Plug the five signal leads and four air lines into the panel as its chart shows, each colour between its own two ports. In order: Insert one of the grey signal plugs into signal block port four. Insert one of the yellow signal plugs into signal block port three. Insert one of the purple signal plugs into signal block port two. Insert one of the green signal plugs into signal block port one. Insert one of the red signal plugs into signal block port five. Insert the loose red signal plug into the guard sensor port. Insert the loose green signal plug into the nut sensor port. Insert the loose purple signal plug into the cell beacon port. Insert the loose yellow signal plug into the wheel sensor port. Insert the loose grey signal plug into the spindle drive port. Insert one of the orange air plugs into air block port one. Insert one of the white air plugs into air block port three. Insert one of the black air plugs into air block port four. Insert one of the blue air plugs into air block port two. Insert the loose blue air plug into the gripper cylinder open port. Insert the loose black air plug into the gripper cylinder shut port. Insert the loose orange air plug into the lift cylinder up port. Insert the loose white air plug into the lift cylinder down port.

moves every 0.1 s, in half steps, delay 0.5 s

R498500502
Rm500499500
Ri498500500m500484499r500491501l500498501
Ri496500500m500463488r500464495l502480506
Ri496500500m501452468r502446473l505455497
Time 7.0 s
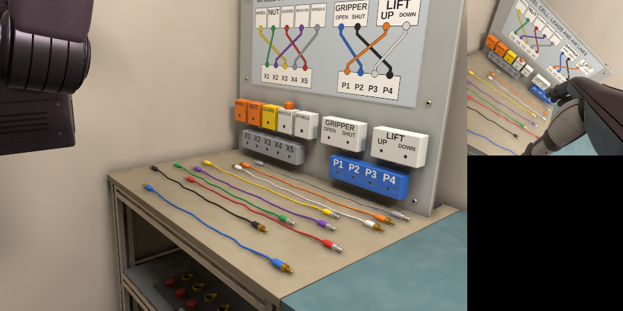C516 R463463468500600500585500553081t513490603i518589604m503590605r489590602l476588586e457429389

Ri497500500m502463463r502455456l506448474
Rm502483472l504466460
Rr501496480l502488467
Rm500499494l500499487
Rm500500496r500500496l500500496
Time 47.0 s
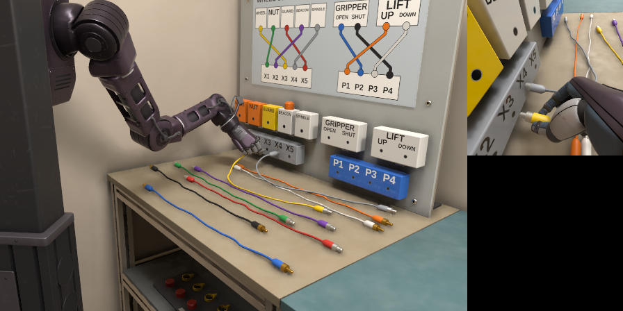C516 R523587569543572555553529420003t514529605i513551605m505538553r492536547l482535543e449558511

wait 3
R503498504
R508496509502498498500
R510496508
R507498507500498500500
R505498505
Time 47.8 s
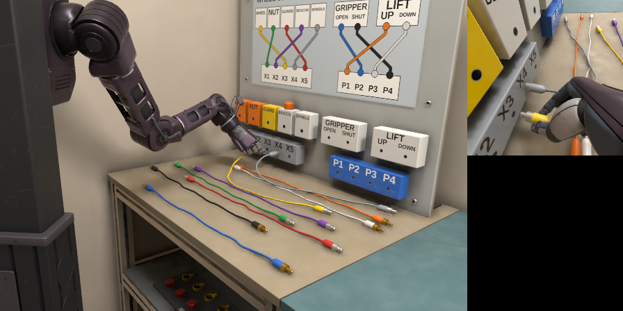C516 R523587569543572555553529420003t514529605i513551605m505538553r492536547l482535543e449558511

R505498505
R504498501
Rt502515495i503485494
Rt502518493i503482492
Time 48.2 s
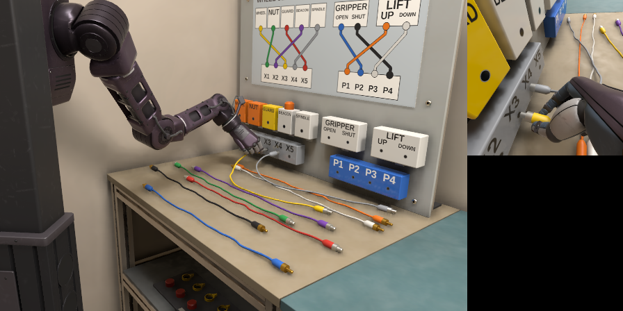C516 R525587570542572555555528421003t514529605i513551605m505538553r492536547l482535543e451557512

Rt503521492i504479491
Rt504523490i505477489
Rt504526488i505475488
Rt505528486i506472485
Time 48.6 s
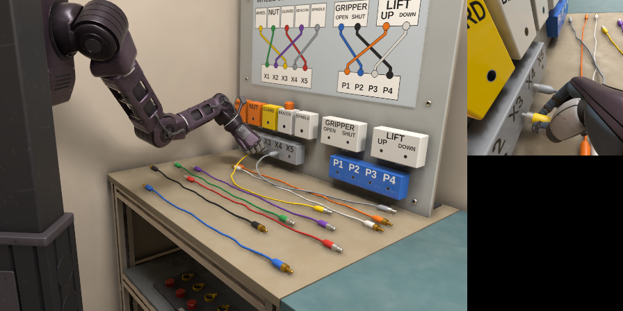C516 R525587571542572555555528421003t513529604i513551605m505538553r492536547l482535543e452556513

hold
hold
hold
hold
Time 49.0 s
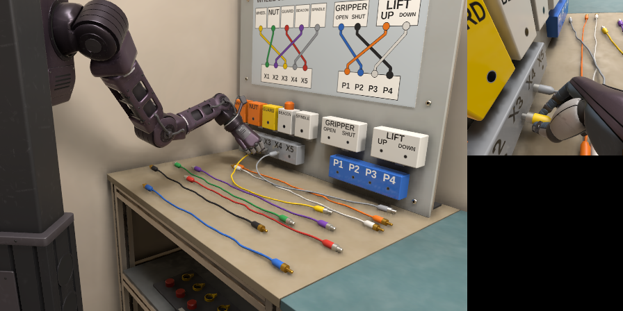C516 R525587571542572555555529421002t513529604i513550605m505538553r492536547l482535543e452556513

R501498504
R503498508
R506498511
R508498511
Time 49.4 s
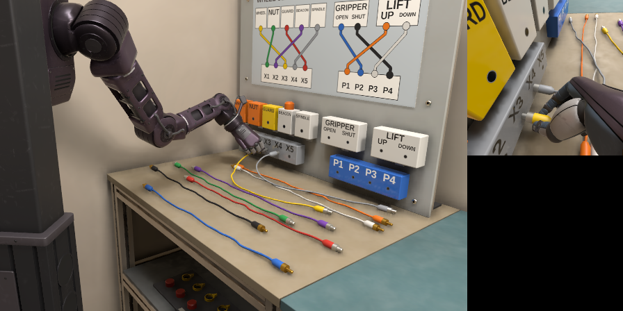C516 R525587571542572555555529421002t513530604i513550605m505538553r492536547l482535543e452556513

R506496509
hold
hold
hold
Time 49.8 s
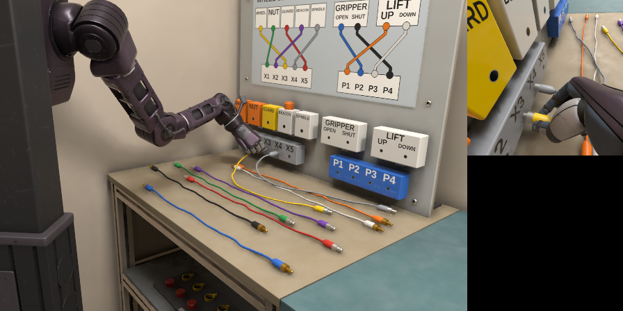C516 R526587572542572555554528421002t513530604i513550605m505538553r492536547l482535543e453555513

hold
hold
hold
R506500509
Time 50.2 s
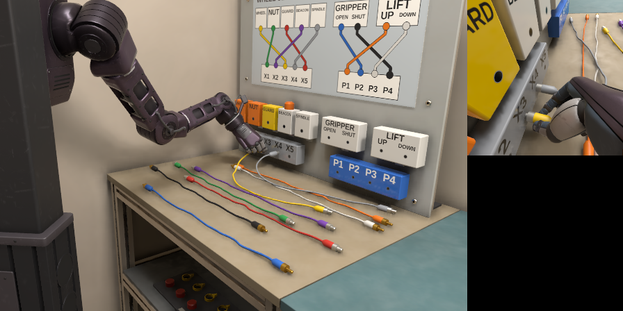C516 R526586572542572555554529421002t513530604i513551605m505538553r492536547l482535543e453555514

R510500512
R513498514
R513496516
R511498514t506526487
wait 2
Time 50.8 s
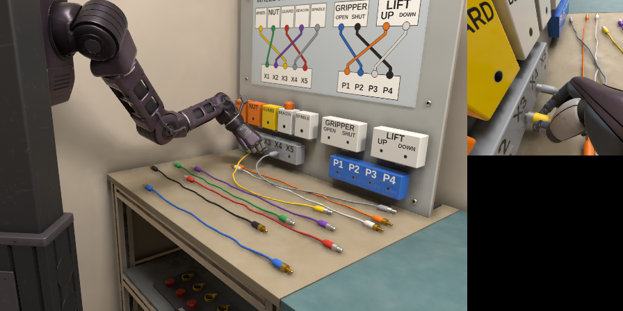C516 R526587572542572555554528421002t513530604i513551605m505538553r492536547l482535543e453554514

hold
hold
hold
R503498506t507525488
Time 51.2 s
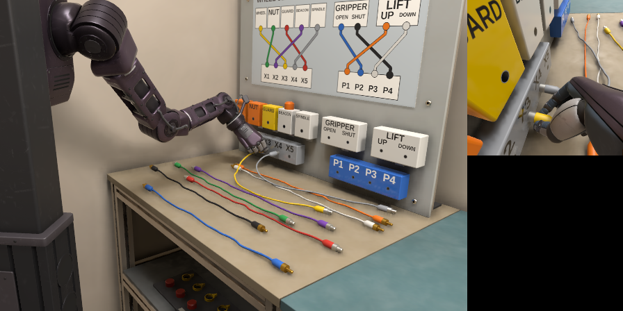C516 R527586573542572555554528421001t512531604i513552605m505538553r492536547l482535543e454553515

R500500500
R495500495
R494498491
R495498493
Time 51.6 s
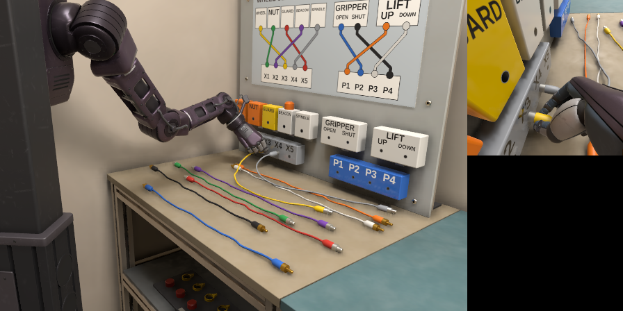C516 R527586573542572555554528421001t512531604i513552605m505538553r492536547l482535543e454553515

Rt504524489i505474487
Rt505528487i506472486
hold
hold
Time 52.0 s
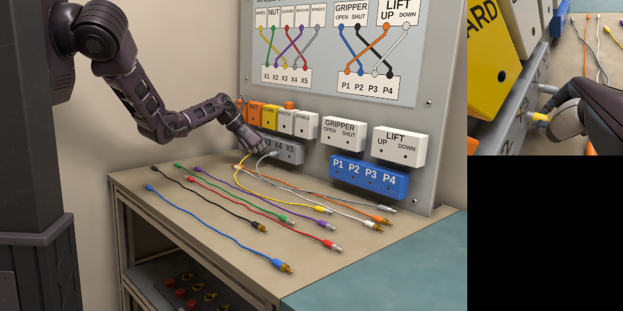C516 R527587572542572555555529421002t514530604i513550605m505538553r492536547l482535543e453555514

Rt504528486
hold
hold
hold
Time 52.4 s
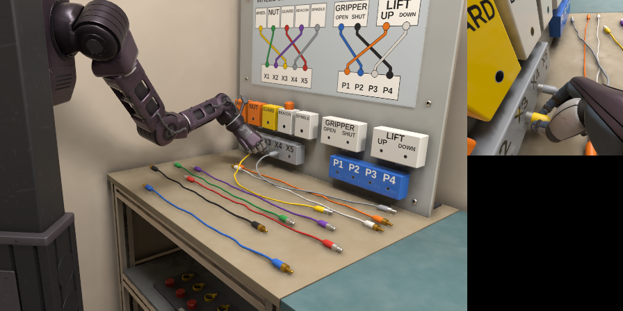C516 R527587572542572555555528421002t515529604i513550605m505538553r492536547l482535543e453555514

hold
hold
hold
hold
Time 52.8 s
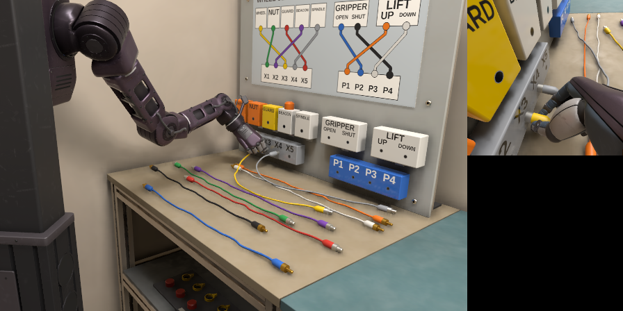C516 R527587572542572555555528421002t515529604i513550605m505538553r492536547l482535543e453555513

Rt502518493i503483492
Rt500503499i500497499
Rt500498500i500502500
Rt500496500i500504500
Rt500493500i500507500m500500501r500499501l500500501
Rt499491500i500509500m500499505l500500502
Rt498494500i499506500m500499504r500498505l501498504
Rm500499506r500499504l501497504
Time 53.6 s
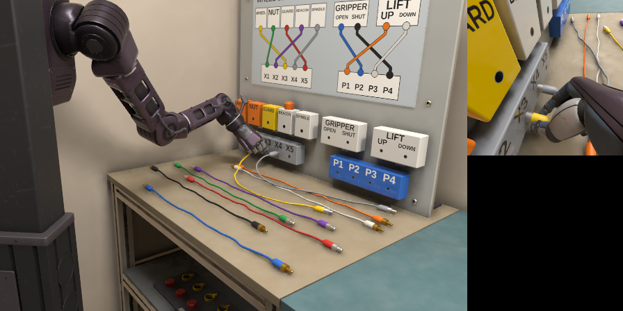C516 R527587572542572555555528421004t515528605i513551605m505538553r492536547l482535543e453555513

Rm500500505l501499504
Rm500500502r500500504l500500503
Rm500500502
Rm500500502r500499502
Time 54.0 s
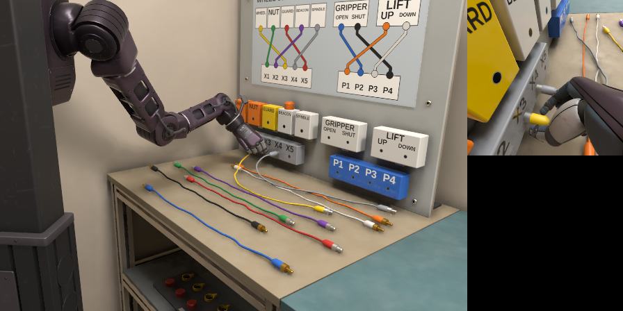C516 R526587572542572555555528421015t514520605i513558605m505537555r492535548l481535544e453555513

Rm500500502r500500502l500500501
hold
R493490493504498497500m500500501
R484472478507494493500
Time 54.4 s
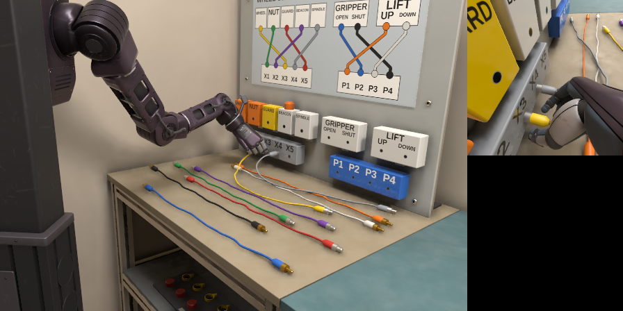C516 R526587572542572555555529421017t513518605i512560605m505537560r492534553l482533549e453555513

R480456467508486486500
R488442466503474483500
R501444471497462482500
R517460479491450481500
R522480484490444479500
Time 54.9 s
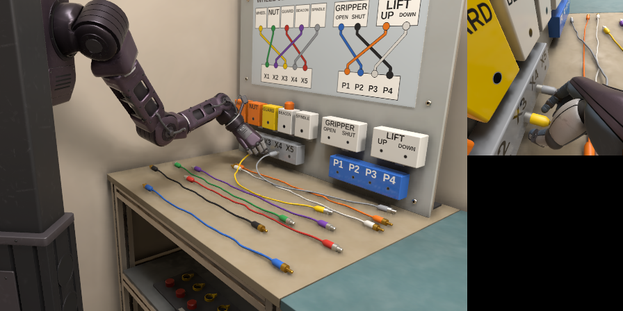C516 R526585571542571557556529422017t513518605i512560605m505537562r492534556l482533550e451558511

R520490484490442479500e551522420
R509496482493442481500e555516411
R499502482493440483500
R486506480493440485500
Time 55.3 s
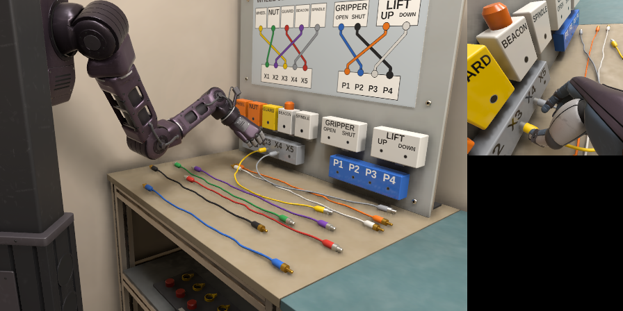C516 R524575565537566565573523436017t513518605i512560605m505537562r492534556l482533550e450564501

R473512476493438485500
R459516473494438487500
R439520468492438491500
R421522465493440493500
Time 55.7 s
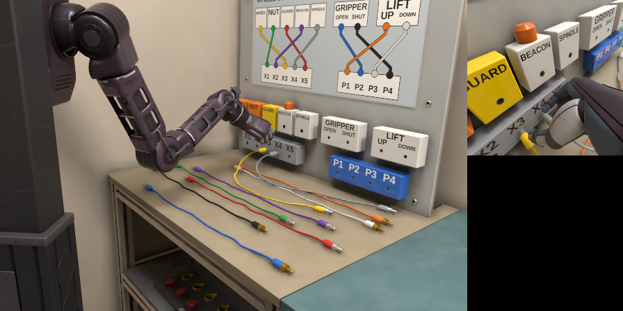C516 R527574563518567572595508469017t513518605i512560605m505537562r492534556l482533550e460568484

R402528463493442497500e533472401
R390530465494446499500
R384534466492452503500
R392536473492460503500
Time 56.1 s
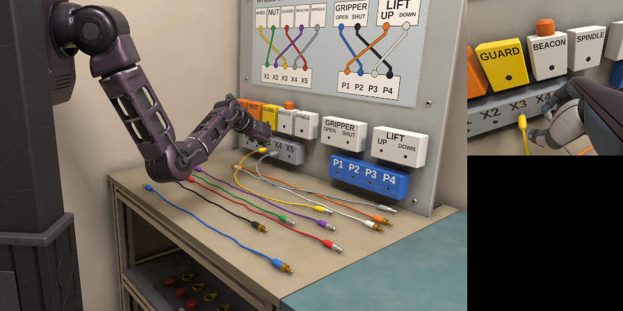C516 R521576558494570571599497510017t513518605i512560605m505537562r492534556l482533550e469566465

R413536481495472505500
R439532490497484505500
R469518495498492502500
hold
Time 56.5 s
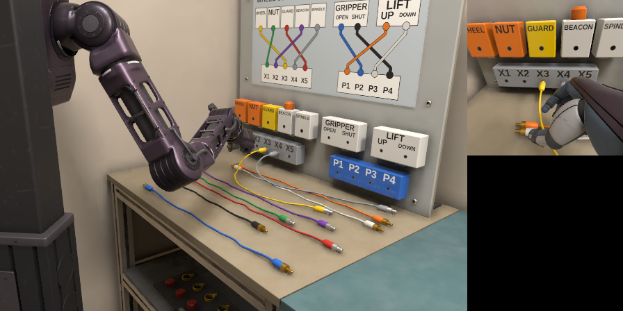C516 R500582550471574561588496547017t513518605i512560605m505537562r492534556l482533550e473562447

R498500500
hold
hold
R498500502
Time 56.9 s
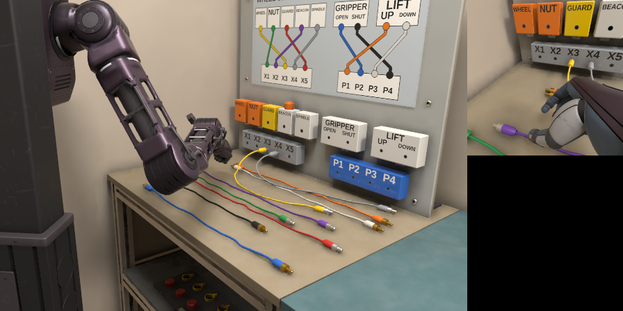C516 R485588547459575552579500562017t513518605i512560605m505537562r492534556l482533550e471562443

R495504507
R485514521
R476522535500498500500
R471528542
R474526537500498500500
